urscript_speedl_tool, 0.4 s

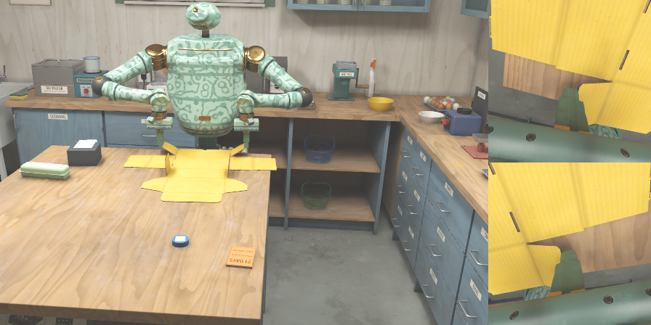R -371 711 2142, 0 100 1, -100 0 2, 0. L 23 710 2136, 1 100 -1, -100 1 1, 0. Base. Camera 764, 1 35 94, 100 -2 0

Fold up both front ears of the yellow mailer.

speedl(in_tool([0.001, 0.039, 0.075, 0.00, 0.00, 0.00]), a=5) # right
rq_move(255) # right
speedl(in_tool([-0.001, -0.039, 0.076, 0.00, 0.00, 0.00]), a=5) # left
rq_move(253) # left
set_base([0.000, 0.000, 0.000])
